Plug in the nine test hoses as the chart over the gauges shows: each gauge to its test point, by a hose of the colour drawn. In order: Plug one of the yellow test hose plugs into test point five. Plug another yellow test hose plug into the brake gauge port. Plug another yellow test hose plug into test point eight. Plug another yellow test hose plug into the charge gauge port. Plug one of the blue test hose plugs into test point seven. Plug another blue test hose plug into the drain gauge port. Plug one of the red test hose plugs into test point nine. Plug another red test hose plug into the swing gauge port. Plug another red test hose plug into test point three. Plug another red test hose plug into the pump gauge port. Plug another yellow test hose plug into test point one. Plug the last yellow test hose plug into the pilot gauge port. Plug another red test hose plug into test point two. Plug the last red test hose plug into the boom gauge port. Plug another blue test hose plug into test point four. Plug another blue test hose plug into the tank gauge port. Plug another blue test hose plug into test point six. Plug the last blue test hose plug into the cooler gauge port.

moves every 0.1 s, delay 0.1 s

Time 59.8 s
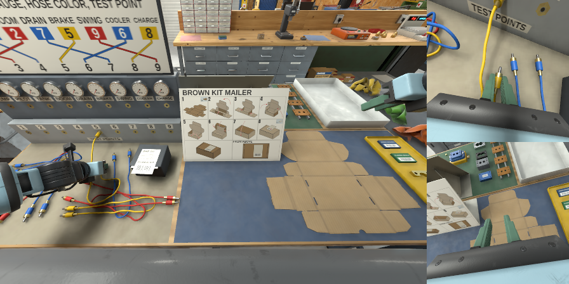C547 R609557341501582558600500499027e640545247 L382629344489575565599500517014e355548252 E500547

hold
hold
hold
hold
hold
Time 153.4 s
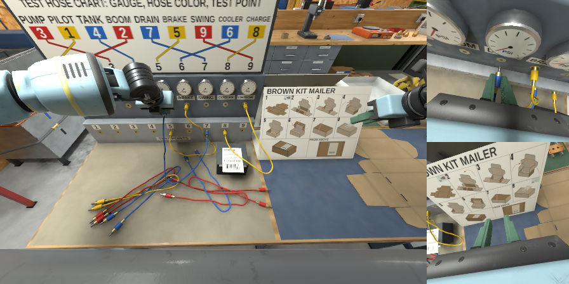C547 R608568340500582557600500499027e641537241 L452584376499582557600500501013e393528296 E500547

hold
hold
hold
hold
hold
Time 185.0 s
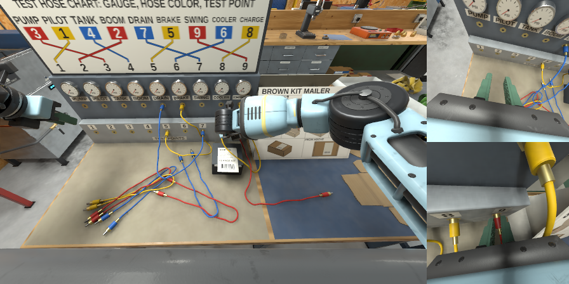C547 R528612376535574557590456501014e566538306 L388569343501582557600500499026e353534244 E500547

R500500501
R500500501
hold
R500499500
R498492496
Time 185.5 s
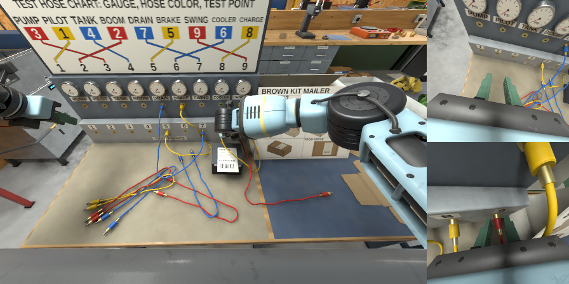C547 R528612376536574556590456501027e565538307 L388569343500582557600500499026e353535244 E500547

R494484491
R491474486
R488468481
R487462478
R486461477
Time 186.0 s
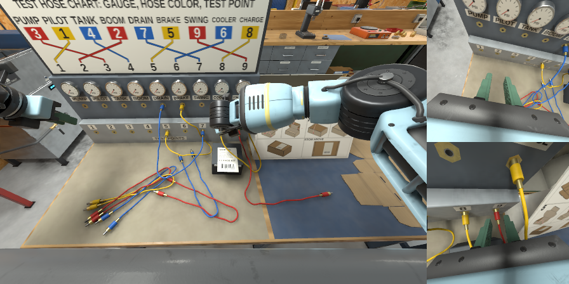C547 R523600369536574556590456501027e566531306 L388568343501582557600500499026e353535244 E500547

R486462479
R487466480
R490473484
R494482490
R497491495
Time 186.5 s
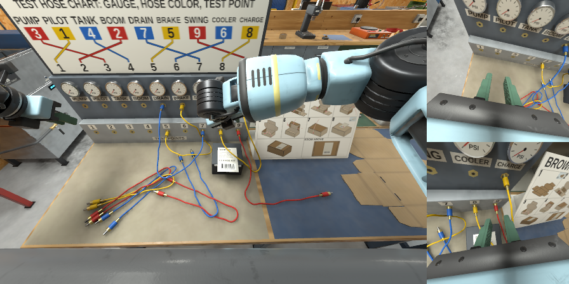C547 R517582359536574556590456501027e566519304 L388568343501582557600500499026e353535244 E500547

hold
hold
hold
R507496504500503501500
R517491508500507502500
R530488510501515504500
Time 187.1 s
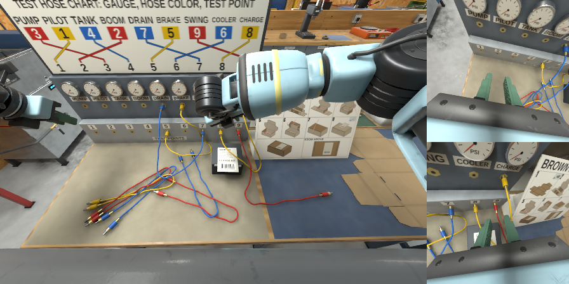C547 R517580359536575556590457499027e567517303 L388569343501582557600500499026e353535244 E500547

R542489508501522507500
R551493501502525508500
R556498494503527508500
R557504487504527508500
R555509482504525507500
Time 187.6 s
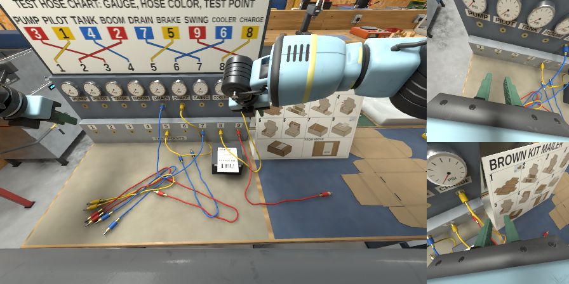C547 R541576360546578542587468462027e581517301 L388568343501582557600500499026e353535244 E500547

R551514477504523506500
R548518473504522505500e538506484
R546521470505521504500e537507482
R544523468505520504500
R541525467504519504500
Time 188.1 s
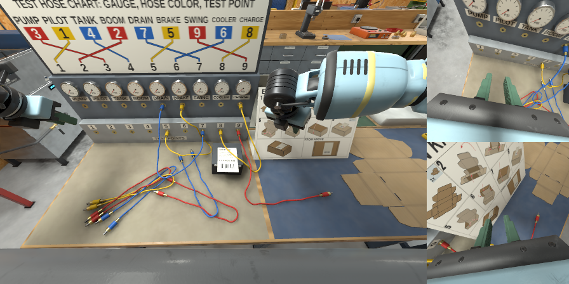C547 R568584347552581527565483426027e603520292 L388568343501582557600500499026e353535244 E500547

R538528466504518503500
R536530465505518502500
R534532464505517502500
R531533464504515501500
R528535464504514501500
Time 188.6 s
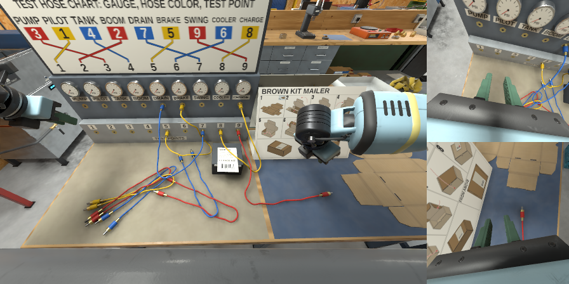C547 R589600327555582517537494407027e620529280 L388569343501582557600500499026e353535244 E500547

R523536468504512501500e515516483
R517534474503509501500
R511528483501505500500
R505521491500502500500
R502511497
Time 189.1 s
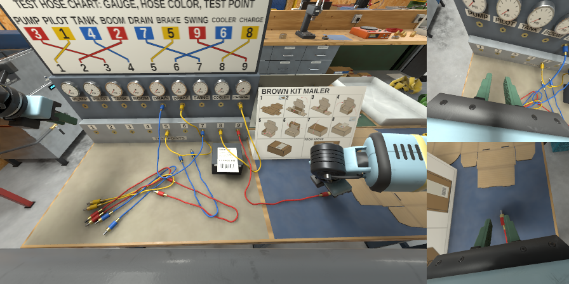C547 R600618312556582511519500402027e628538272 L388568343501582557600500499026e353535244 E500547

hold
hold
R501506499
R502512499500500501500
R502515499
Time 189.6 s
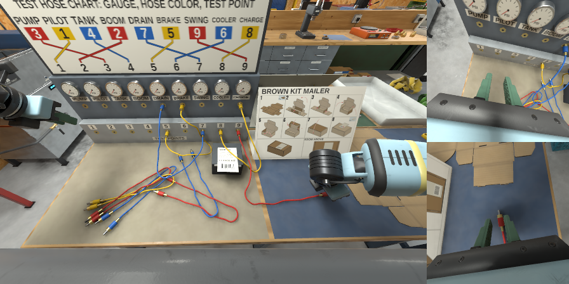C547 R601622311556582511518500402027e628540272 L388568343501582557600500499026e353535244 E500547

R502515499
R501514499
R500511500
R500506500
hold
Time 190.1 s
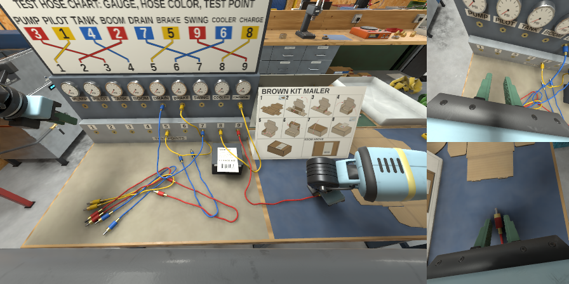C547 R601629311556582510518500402027e627543273 L388569343500582557600500499026e353535244 E500547

hold
R500500500499501500473
hold
R499500500500500500500
hold
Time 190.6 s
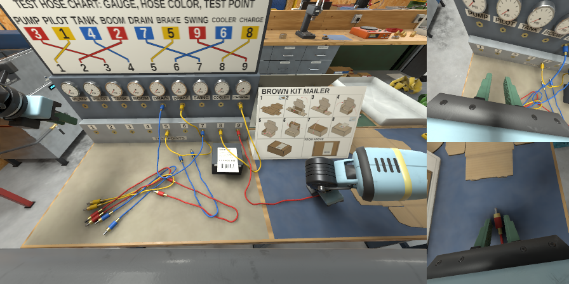C547 R601630311556582509517500401027e627544273 L388569343500582557600500499026e353535244 E500547

R500500500
hold
hold
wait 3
R499490501
R498478503500499500500
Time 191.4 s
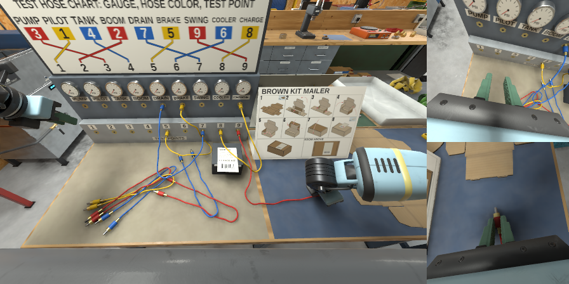C547 R601630311556582510517500402014e627544273 L388569343501582557600500499026e353535244 E500547

R492465507500497500500
R486455511500494500500
R480450516500488500500
R474449519500483500500
R469451521500480500500
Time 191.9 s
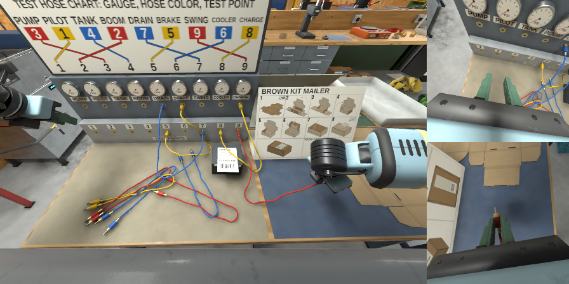C547 R595610315554583516528500404014e628536272 L388568343500582557600500499026e353535244 E500547

R466454523500478500500
R464457525500477500500
R461460526500476500500e483477513
R458463526500476500500e482476513
R455465527500475500500
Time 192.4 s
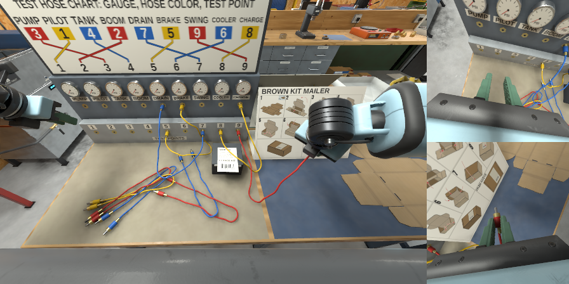C547 R577585328543583536565500424014e621524277 L388569343500582557600500499026e353535244 E500547

R453469527500475500500
R452473526500475501500
R450476526501476501500
R448479527501476501500
R446484527500477500500e471491517
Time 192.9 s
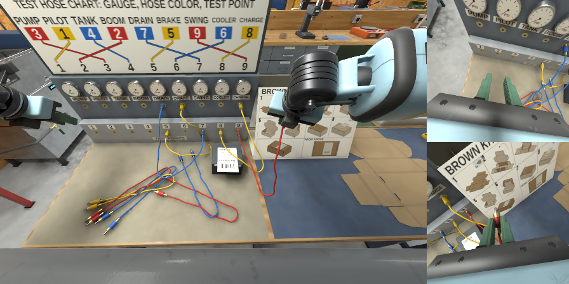C547 R551569343522583552592500461014e609515286 L388569343500582557600500499026e353535244 E500547

R445489526500478500500e468495518
R444495525501481501500e465500519
R444500525500484501500e462503519
R444507524500490500500e452506521
R445513524
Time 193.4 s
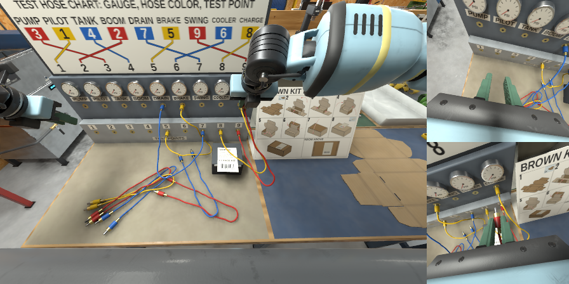C547 R521564358501583556600500498014e590513296 L388569343500582557600500499026e353535244 E500547

R446521523
R450527522
R458532521
R467533520
R480527517
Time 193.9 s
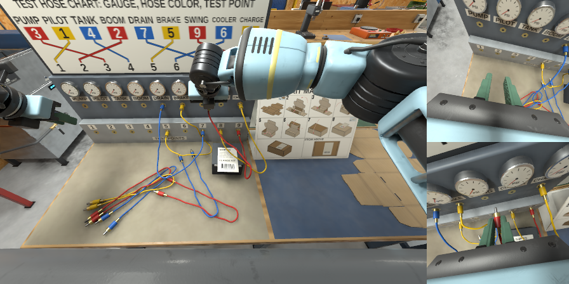C547 R493575370500583556600499502014e562522305 L388568343500582557600500499026e353534244 E500547

R491520513
R498511508
hold
hold
hold
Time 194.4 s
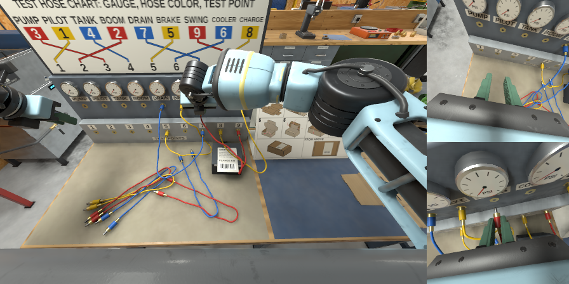C547 R487583376499583556600500501014e553528306 L388568343500582557600500499026e353535244 E500547

R501501506
R501501513499500501500
R501501514
R500501513
R499500512
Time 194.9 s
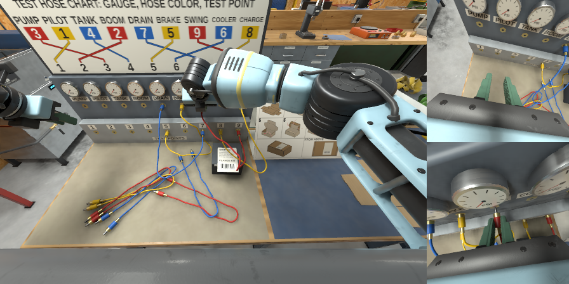C547 R488584381499583555600501501014e551530306 L388568343500582557600500499026e353535244 E500547

R501500514
R501500516
R501499517
R501500516
R501499512503500500500
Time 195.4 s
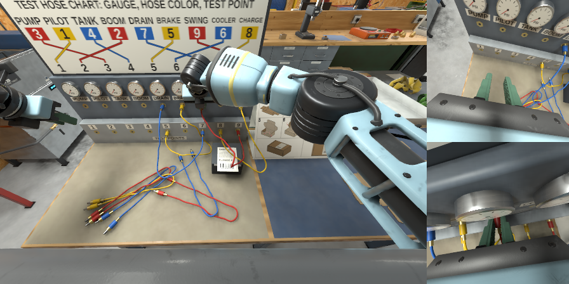C547 R487584385499584553600500501014e545532306 L388568343500582557600500499026e353535245 E500547

R501500508
R502500504
R501500503
R501500502
R501500502
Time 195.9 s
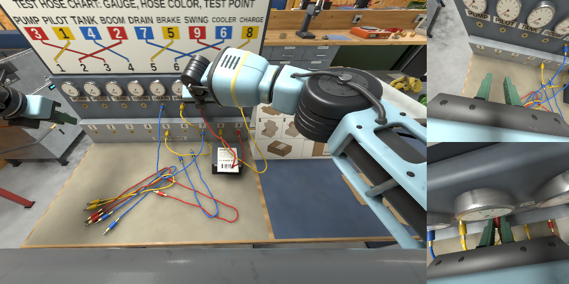C547 R487584384499584555600500501014e547532305 L388568343501582557600500499026e353535244 E500547

hold
hold
R501500499
R501500498
R501500499500500500500
R500500500499500500514
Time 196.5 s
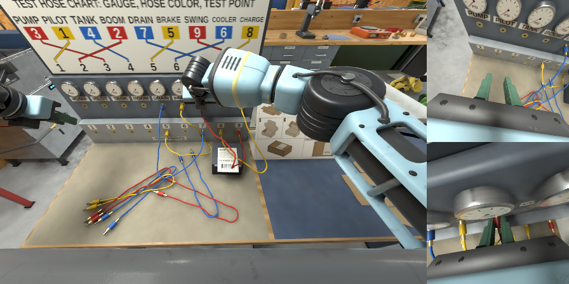C547 R488584384499583556600500502014e548531305 L388568343501582557600500499026e353534244 E500547

hold
hold
hold
hold
hold
R501492494
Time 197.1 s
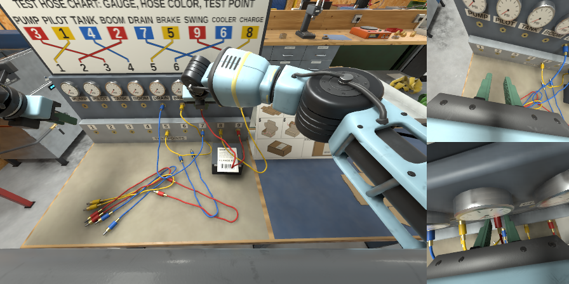C547 R487584384499583555600500502028e547532305 L388568343500582557600500499026e353535244 E500547

R502482486
R507473475499499500500
R512470464497498500500
R520474456495497500500
R527482450494496500500
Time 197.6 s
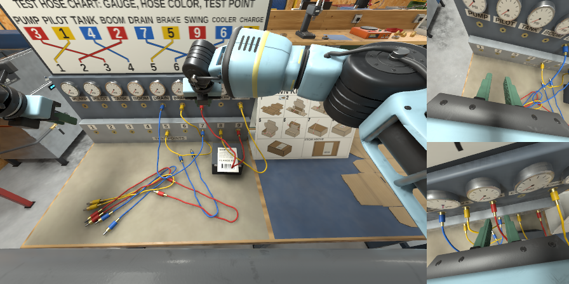C547 R491572371497585553600501504028e557523305 L388568343501582557600500499026e353535244 E500547

R532491448493496499500
R535499448492495499500
R537504449492495499500e547494487
R538507449492495499500e545496485
R538510449491494498500e543500484
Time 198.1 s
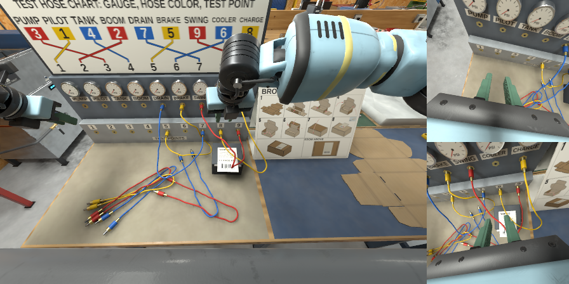C547 R509570343494590542599501512028e583516300 L388569343501582557600500499026e353535244 E500547

R538513450491494498500e541505483
R538512452492495498500e541505480
R538513452491495498500e539506478
R536514454491494498500e537508477
R532512460492495498500
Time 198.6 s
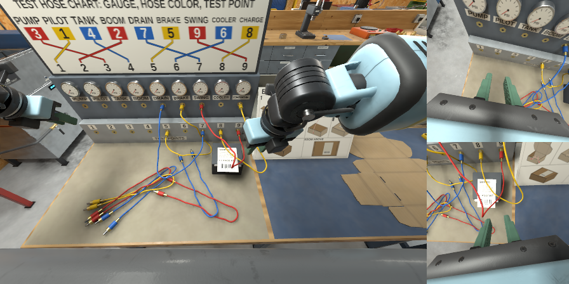C547 R529577317493596528597501523028e606518289 L388569343501582557600500499026e353535244 E500547

R525510470494496498500
R517507479496497498500
R508504489
R502501497
hold
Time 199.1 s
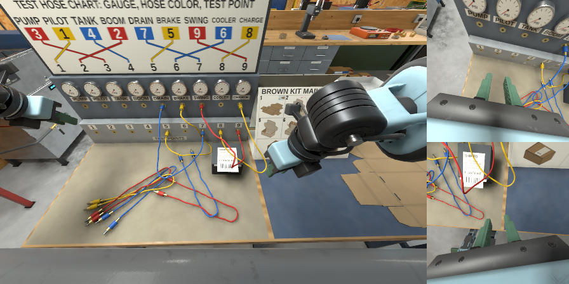C547 R538580304494598520596500528028e617521281 L388569343501582557600500499026e353535244 E500547

hold
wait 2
B500503500
B499509500
B498516500
B498522500
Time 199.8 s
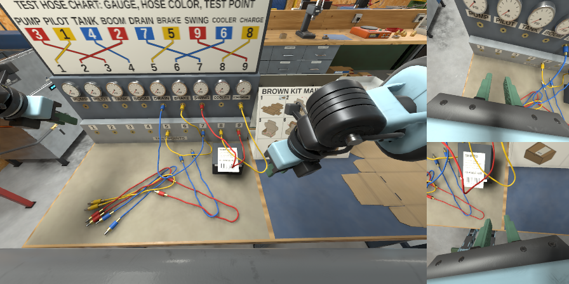C547 R538580304494598520596500528028e616521281 L388568343500582557600500499026e352534244 E500547

B497527500
B497531499
B497533499
B496534500
B496534500
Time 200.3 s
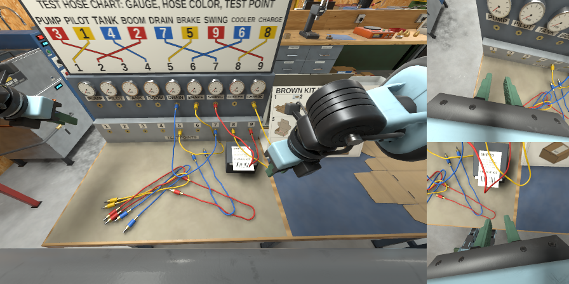C547 R538580304494598520596500528028e617521281 L388569343500582557600500499026e353535244 E500547

B497533500
B497530500
B497526500
B498521499
B498515499
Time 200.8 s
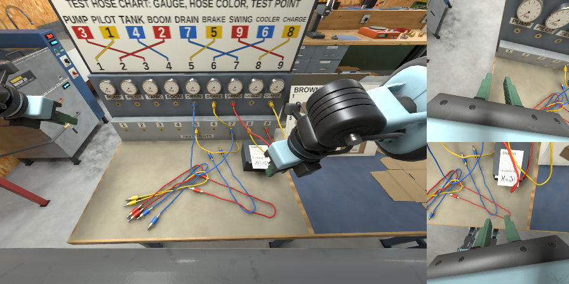C547 R538580304494598520596500528028e618521281 L388569343501582557600500499026e353535244 E500547

B499509500
hold
hold
R502508500
R501517500
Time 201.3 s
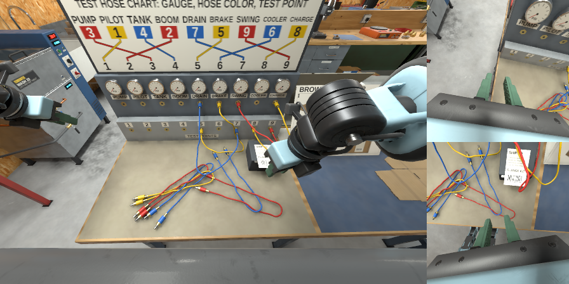C547 R538580304494598520596500528028e617521281 L388569343501582557600500499026e353535244 E500547

R500529500
R500538500
R502546499
R502549500e498524505
R501546500e497522505
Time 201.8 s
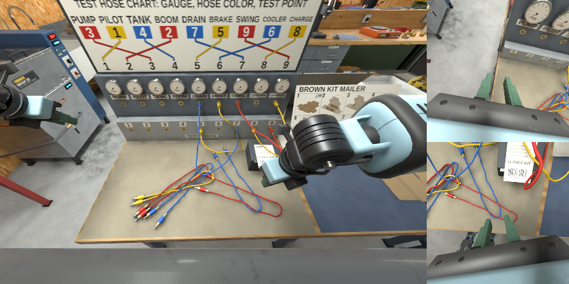C547 R539597305494598520596500528028e617531283 L388569343501582557600500499026e353535244 E500547

R501539500e497521504
R501530499e498517503
R500520499
R500509500
hold
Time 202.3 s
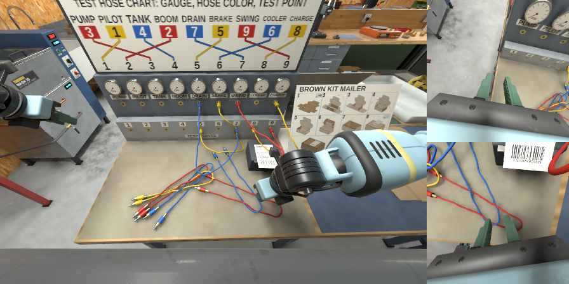C547 R539616304494598520596500528028e616541285 L388568343500582557600500499026e353534244 E500547

hold
R499508500500500500495
R498516500500500500492
R498521499
R498522499
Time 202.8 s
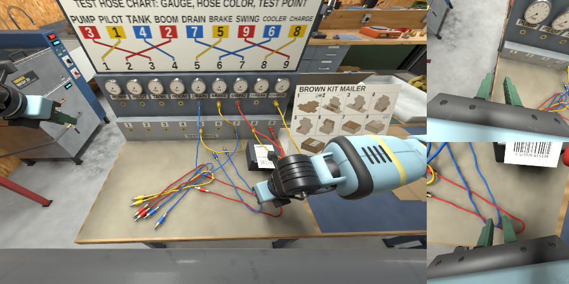C547 R539621304494598520596500528020e615543286 L388568343500582557600500499026e353535244 E500547

R498520499
R499516500
R500512500
R500508500
R500504500
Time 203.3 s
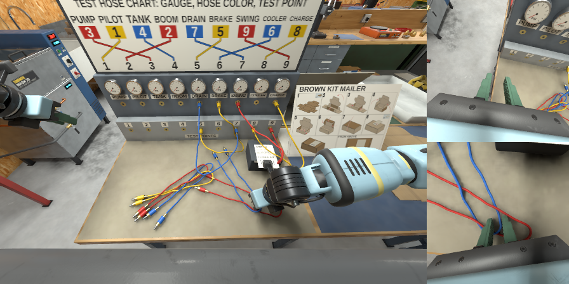C547 R538630304494598520596500528020e613549287 L388568343500582557600500499026e353534244 E500547

hold
hold
R500502500499500500481
hold
hold
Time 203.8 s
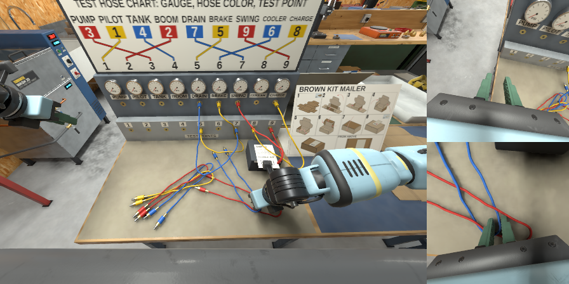C547 R539631304495598520596499528009e613550287 L388568343500582557600500499026e353535244 E500547

hold
R499502499
hold
hold
hold
R499494499
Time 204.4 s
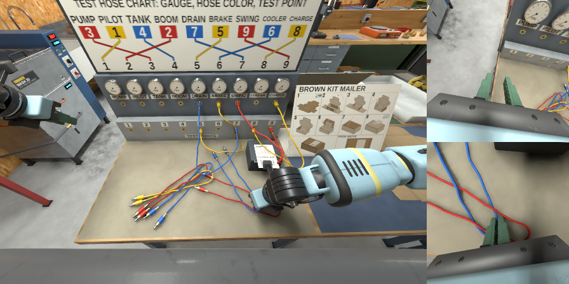C547 R539631304495598520596499528004e613550287 L388568343500582557600500499026e353535244 E500547

R499485499500500501500
R500478500
R501474499501500500500
R501470499501500500500e505480497
R501467500502500501500e506478495
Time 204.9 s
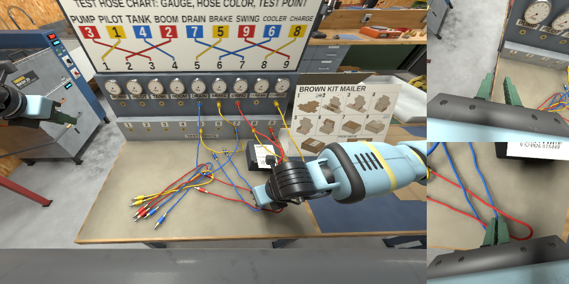C547 R539622304494598521596500528004e615545286 L388568343501582557600500499026e353535244 E500547

R501463500
R501460499502500500500
R500456500502500500500
R501454500502500500500
R501453500502500501500e506473490
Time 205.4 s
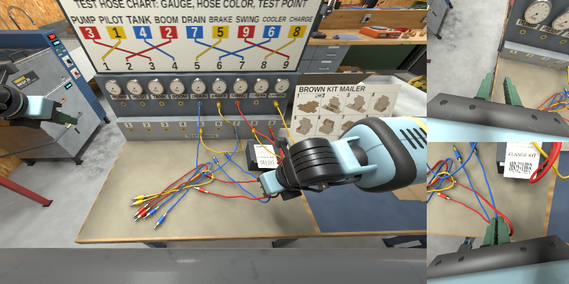C547 R539601304493597525596500528004e618533283 L388569343501582557600500499026e353535244 E500547

R501452500502500501500
R501452500502500500500
R500453500502500500500
R500453500
R501453500502500501500e500477489
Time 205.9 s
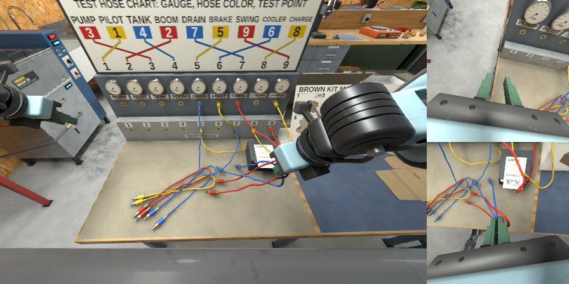C547 R539575304492595529596500528004e620520278 L388569343501582557600500499026e353535244 E500547

R501453500e501477489
R501453499502501500500e499480490
R500455500502501500500e499481492
R500458500502500501500e497483492
R500462500502500500500e497485494
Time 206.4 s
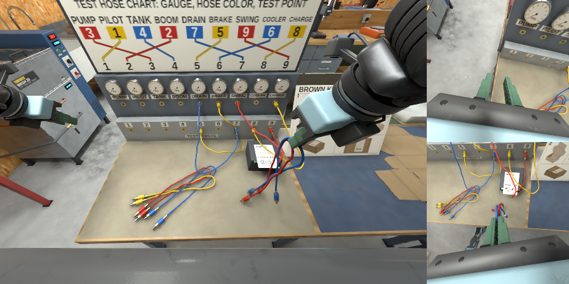C547 R540549303491594532596500527004e620508273 L388569343500582557600500499026e353535244 E500547

R501467500502500500500e496487495
R500469500
R501474500501500501500
R500476501
R500479500501500500500
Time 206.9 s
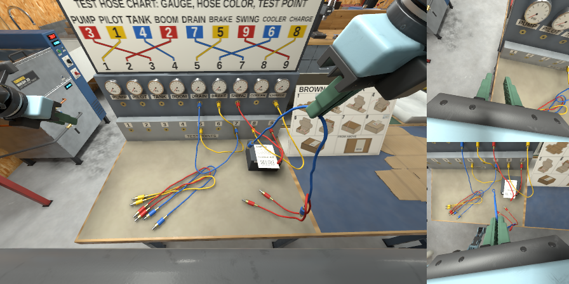C547 R540531303490593534596500528004e618502270 L388569343501582557600500499026e353535244 E500547

R500481500
R500485500501500500500
R500492500
hold
hold
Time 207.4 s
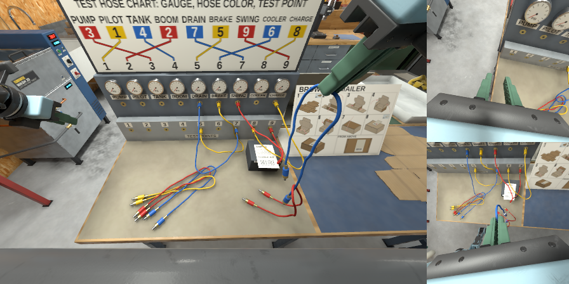C547 R540522303489593535596500528004e616499269 L388569343500582557600500499026e353535244 E500547

hold
hold
hold
R499500500
hold
